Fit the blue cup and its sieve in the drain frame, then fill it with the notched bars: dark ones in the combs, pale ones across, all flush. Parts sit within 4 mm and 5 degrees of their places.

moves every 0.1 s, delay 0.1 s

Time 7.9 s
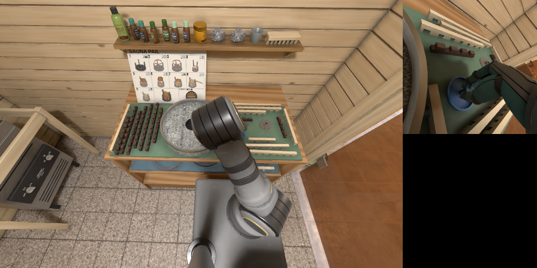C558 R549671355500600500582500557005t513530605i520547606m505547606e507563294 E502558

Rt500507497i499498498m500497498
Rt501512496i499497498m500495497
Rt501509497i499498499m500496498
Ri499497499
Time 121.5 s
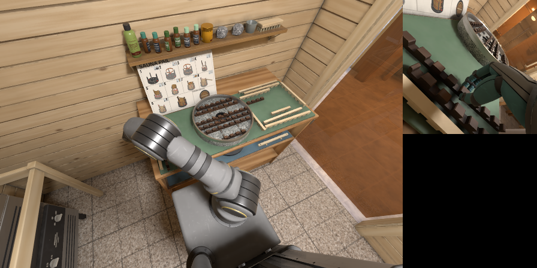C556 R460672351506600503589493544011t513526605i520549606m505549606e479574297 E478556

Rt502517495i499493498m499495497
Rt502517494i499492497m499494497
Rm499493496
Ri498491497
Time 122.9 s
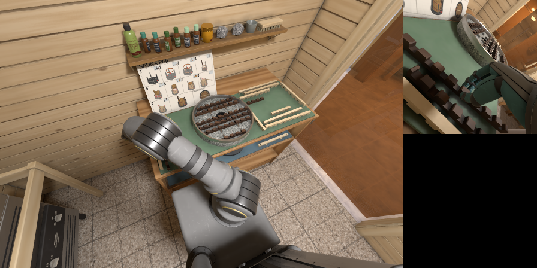C556 R460669351506600503589493544008t513528604i519549606m505549605e480573296 E478556

R532454521494485509500
R547462531491477513500
R557473537489471514500
R561484540488467514500
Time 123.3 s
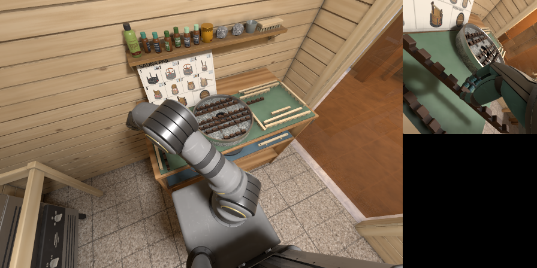C556 R467656356498600499583503555008t513528604i519549606m505549605e491561295 E478556

R562491541488465513500
R561496541489463510500t501515495
R560498541492461507500
R560498541496460503500
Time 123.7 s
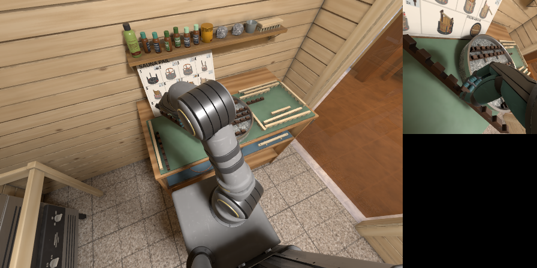C556 R484653367487598482557522579008t513528604i519549606m505549605e507553299 E478556

R559498540501460501500
R559498539507460499500
R559499538512461499500
R559500537516463499500
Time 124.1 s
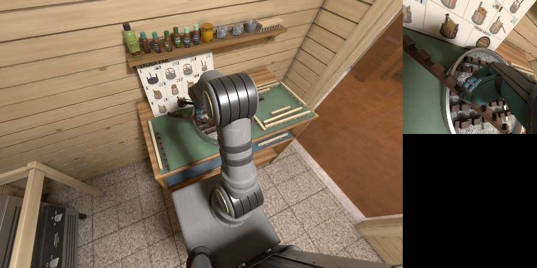C556 R502652379493597476520525595008t512528604i519549606m505549605e518553305 E478556

R558501536518466500500
R556501533518470502500
R552501531517474503500
R545501527515480504500
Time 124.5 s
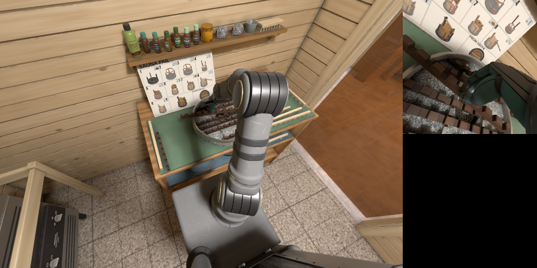C556 R519653391500600490483510598008t512528604i519549606m505549605e535555309 E478556

R537501524512485504500
R527502517509490503500
R517504510505494502500
hold
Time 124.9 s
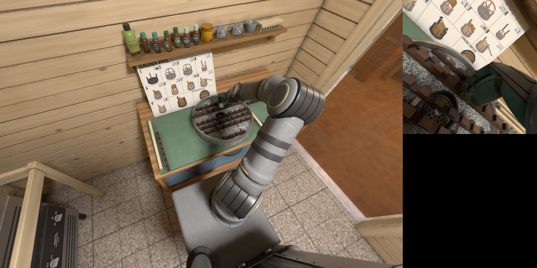C557 R528650396497600504465496594008t512528604i519548606m505549605e551559308 E478556

hold
hold
hold
hold
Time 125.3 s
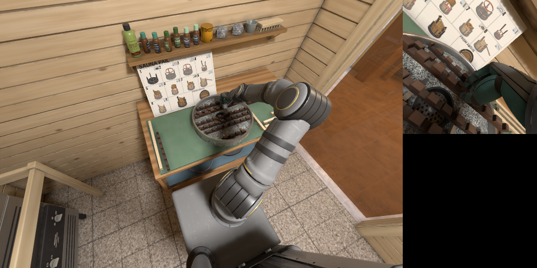C557 R530651397496600506463493593008t512528604i519548606m505549605e555561308 E478556

hold
R499500500
hold
R499500500
R499500500
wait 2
R500502501498499502500
R500504502497499504500
R500507502
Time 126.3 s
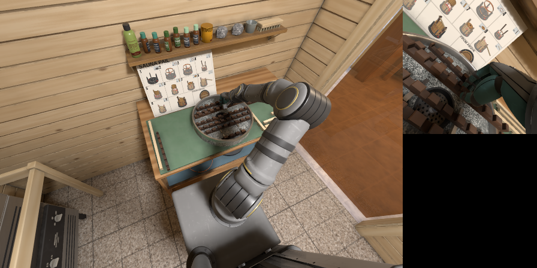C557 R530651397496600505463493593008t512528604i519548606m505549605e555561308 E478556

R500509502498500503500
R500511501
R500512501
R500512500
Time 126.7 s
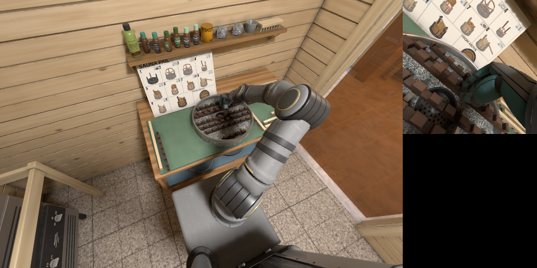C557 R529654397492600503462494593008t512528604i519548606m505549605e557564310 E478556

R500511500
R499510500
R499509500
R499508500
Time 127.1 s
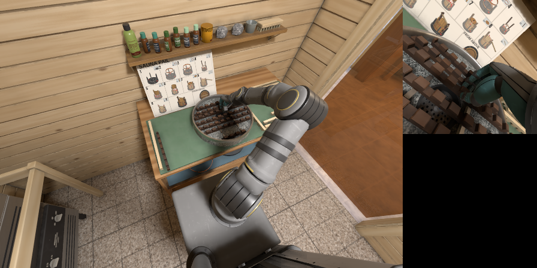C557 R529658397492600503462495593008t512528604i519548606m505549605e558566311 E478556

R500506500
hold
hold
hold
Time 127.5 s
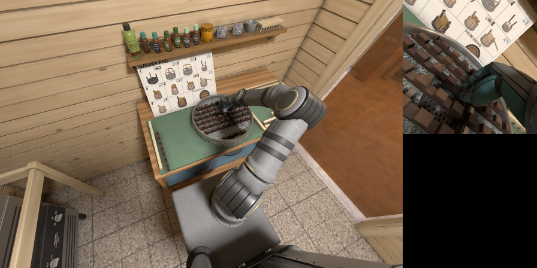C557 R529660397492600503462494593008t512528604i519548606m505549605e558567312 E478556

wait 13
Rt500511496i499493497m500495498
Rt500504499i500498499m500498499
Rt500499500i500501500m500501500
Rt500499500i500501500
Rt500498500i500502500m500502500
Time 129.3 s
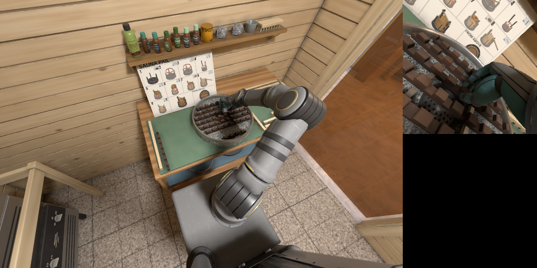C557 R529660397492600503463494593010t512527604i519549605m505550605e558567312 E478556

Rt500498500i500502500m500503500
Rt500496500i499504500m500504500
Rt500498500m500505500
Ri500502500
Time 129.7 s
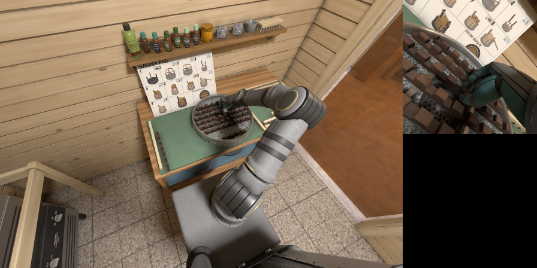C557 R529660397492600503463494593015t512524604i519552606m505551605e558567312 E478556

Rm500504501
hold
hold
R500500501
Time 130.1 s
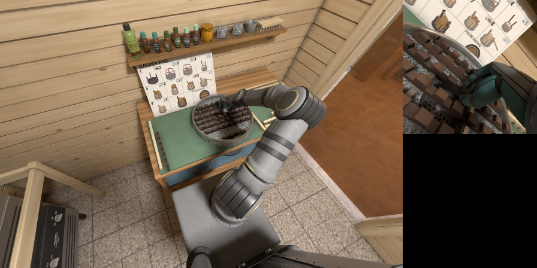C556 R533663400492600503462494592018t512523604i519554606m505554604e563571315 E478556

R500499501m499503501
R500496501
R499492501m500501500
R497487499500499500500
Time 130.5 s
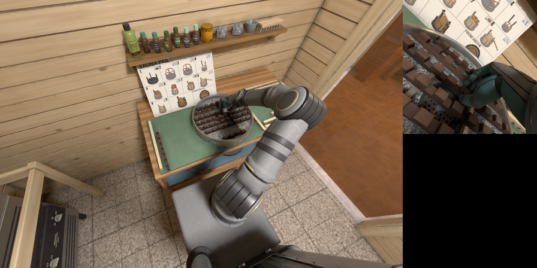C557 R529659397492600503463494593019t512523604i519554606m505556605e558567312 E478556

R485482490500494500500i500502500m501499500
R470480479501487500500
R451483466502477500500i501501500
R437488457503469500500t501500500
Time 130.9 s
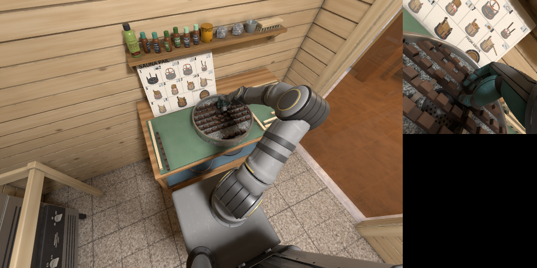C557 R526655395492600503458494591020t512523604i519555606m505556605e557564309 E478556

R430493452504463501500
R428496451504459502500
R430498452504457503500
R432499454504456503500
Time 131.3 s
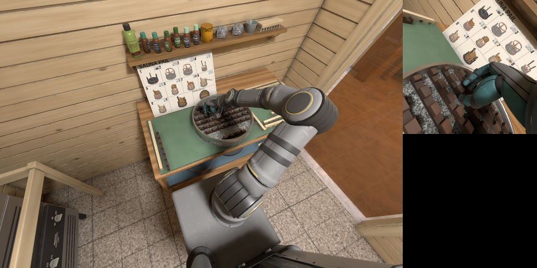C556 R510655384491600503430491570020t513523604i520555606m506555605e565567309 E478556

R433499455504456504500
R433499455503456504500
R432500455502457505500
R431501454502457505500
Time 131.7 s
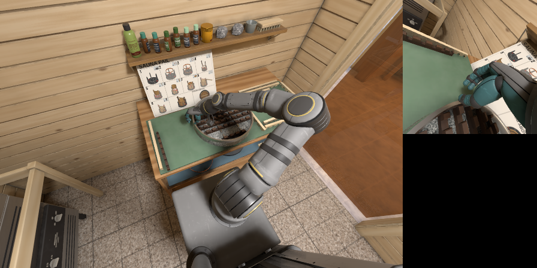C556 R489655370486599502406486531020t513523604i520555606m506555605e567574314 E478556

R430503453501458505500
R432507454501461504500
R438513458501467504500
R448520465501474503500
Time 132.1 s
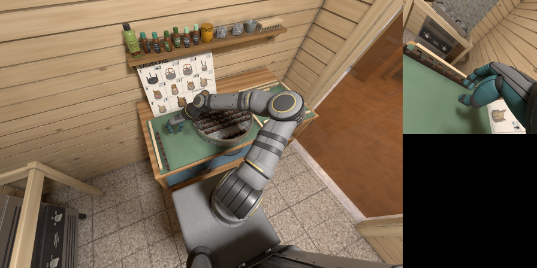C556 R468656356482598497403482487020t513523604i520555606m506555605e561582325 E478556

R463524474500482502500
R476525484500489501500
R488521491500494501500
R494515496
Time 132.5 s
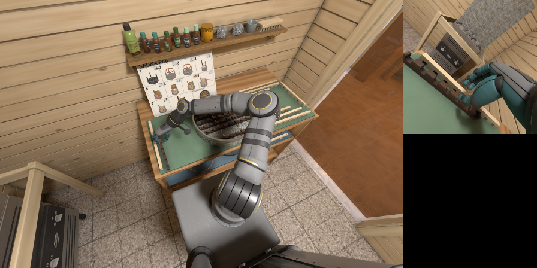C556 R454662346481598493409480464020t513523604i520555606m506555605e551590333 E478556

R498509499
hold
hold
hold
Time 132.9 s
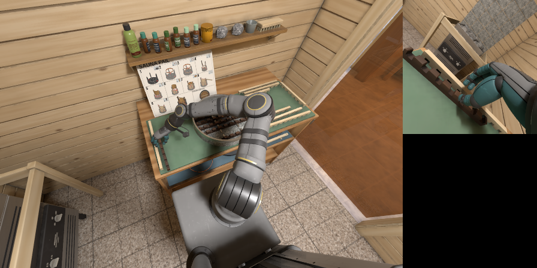C556 R453666345481598492410479462020t513523604i520555606m506555605e550592335 E478556

hold
hold
hold
R501499500
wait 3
R500504501
R500508502499500499500
R500512502
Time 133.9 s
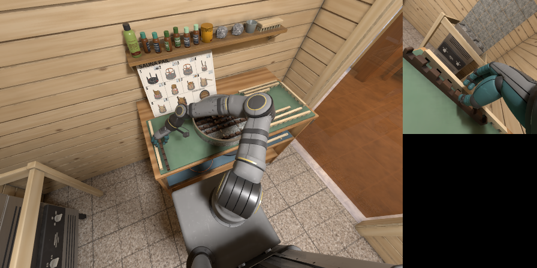C556 R453667346480598493410479462020t513523604i520555606m506555605e550592335 E478556

R501513501
R501513500
R500510500
R500507500
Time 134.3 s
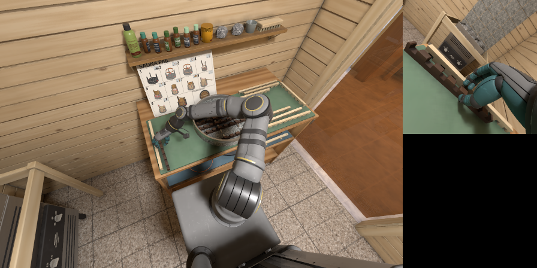C556 R453671346481598492410480462020t513523604i520555606m506555605e549595335 E478556

hold
hold
hold
hold
hold
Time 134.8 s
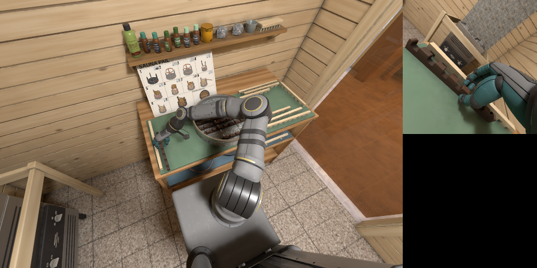C556 R453672346481598492410480462020t513523604i520555606m506555605e549596336 E478556

hold
hold
hold
hold
Rt500503500i500495500m500497500
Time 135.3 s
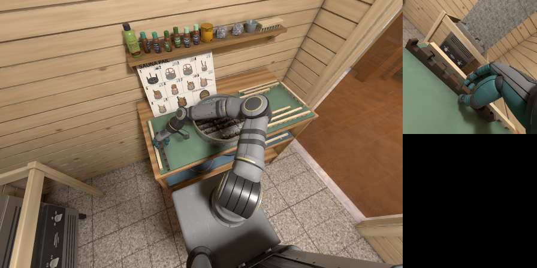C556 R453672346481598492410480462020t513523604i520555606m506555605e549596336 E478556

Rt500505500i500494500m500495500
Ri500494500
Rt500504500i500494500m500495500
Rt500499500i500498500m500495500
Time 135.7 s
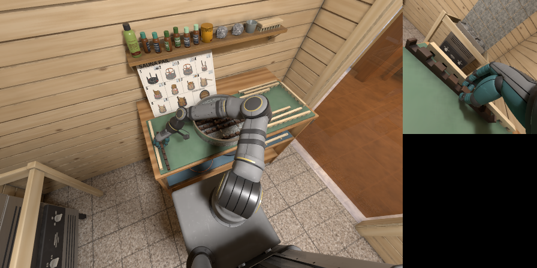C556 R453672346481598492410480462011t513527605i520550606m506551605e549596336 E478556

Rt500502499i499497499m500499499
Rt501509497i499495498m499498498
Rt501516495i498493497m499496497
Rt502517494i498492497m499494497
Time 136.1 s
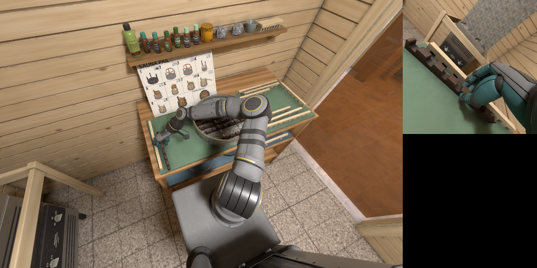C556 R453672346481598492410480462009t513527604i520548606m505549605e549596336 E478556

hold
Rt502515495
hold
Ri499491497
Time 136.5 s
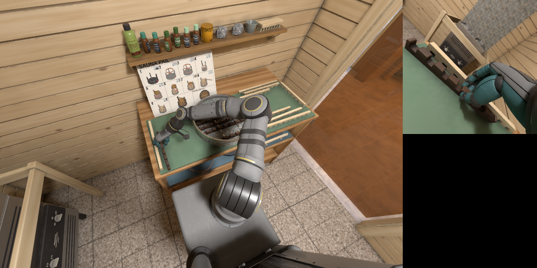C556 R453672346481598492410480462008t513528604i520549606m505549605e549596336 E478556

hold
R500497501
R500493500
R501486501
R502474501500501500500
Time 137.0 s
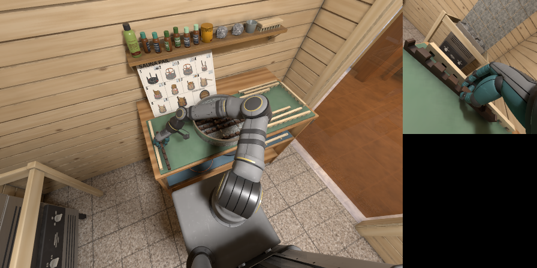C556 R453671346481598492410480462008t513528604i520549606m505549605e549595336 E478556

R507463506500504500500
R519456516500510500500
R535457527500517499500
R551466537500525499500
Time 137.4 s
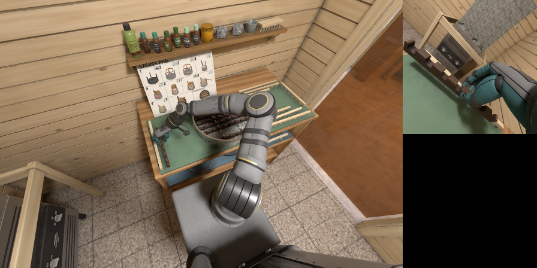C556 R455662347481598493408480466008t513528604i520549606m505549605e551589333 E478556

R563477541500531498500
R569487540499536498500
R572494537499539498500
R573497531499541498500
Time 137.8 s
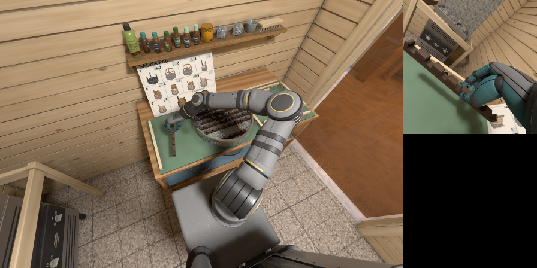C556 R471653359481598498402481493008t513528604i520548606m505549605e563580322 E478556

R573499526499541498500
R574500521499541498500
R575500516499541498500
R578500512498541497500
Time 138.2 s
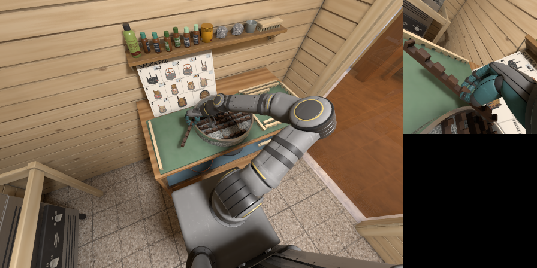C556 R493653368484599505408483536008t513528604i520548606m505549605e571573308 E478556

R580500508498541498500
R581501503498539498500
R580501499499536498500
R574502495499530498500
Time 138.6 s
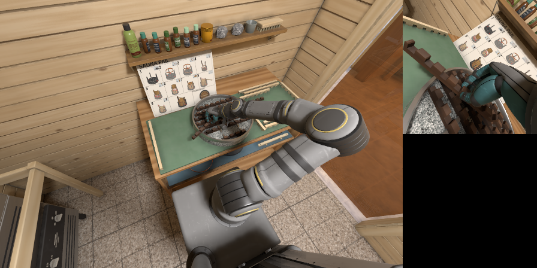C556 R518653372488599509431485571008t513528604i520548606m505549605e573565294 E478556

R565502493499525499500
R554503492499518499500
R542504493499513499500
R528505495499508499500
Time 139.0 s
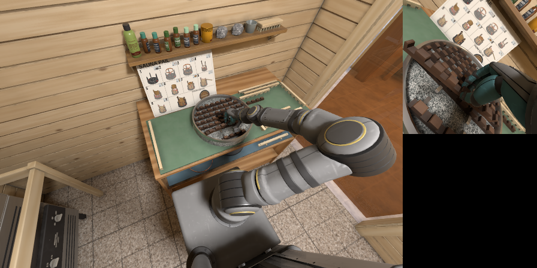C557 R535650367493599511456487589008t513528604i520548606m505549605e568559280 E478556

R516506498
hold
R503502500500501500500
hold
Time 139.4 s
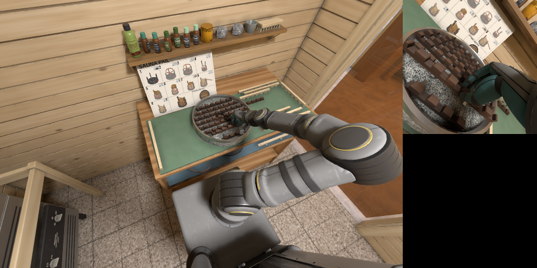C557 R542652366494599511462488592008t513528604i520548606m505549605e569559278 E478556

R500500500
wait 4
R499500501
hold
Rt501515495i498490496
hold
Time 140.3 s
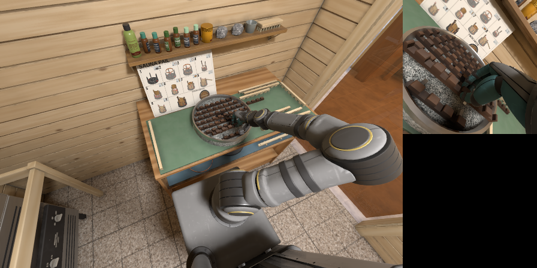C557 R542652366494599511462488592008t513528604i520548606m505549605e569559278 E478556

hold
R499501501497501500500
R499502501495502499500
R499502501494503499500
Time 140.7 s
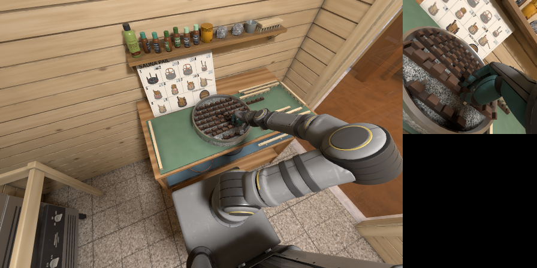C557 R542652366494599511462488592008t512528604i521548605m505549605e569559278 E478556

R499502501495503499500
R499505501
R499508501498501500500
R499511501
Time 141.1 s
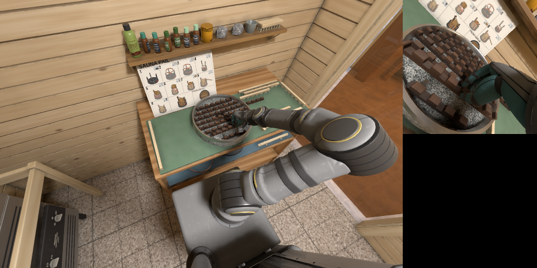C556 R546656369495600505464493593008t512528604i521548605m505549605e570560285 E478556

R500512500
R500511500
R500511500
R499510500
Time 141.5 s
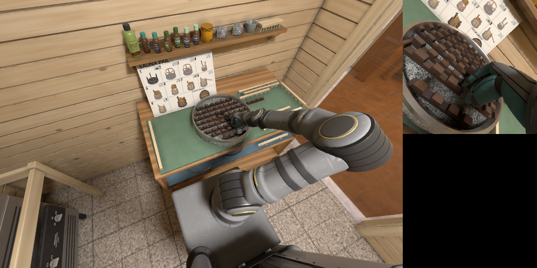C557 R542656366495600504465494594008t512528604i521548605m505549605e567558284 E478556

R500509501
R500508501
R500508500t503515495
hold
